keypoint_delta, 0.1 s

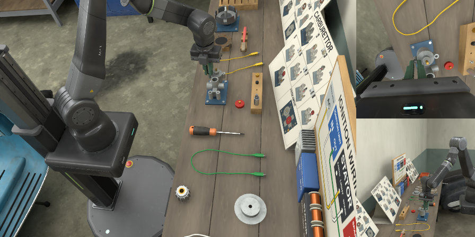R -24 815 853, 0 100 0, 94 0 -34, 8. Base. Camera 1732, -14 78 61, 98 18 0

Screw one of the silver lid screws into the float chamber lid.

R498500501513500505486500494 B500500500
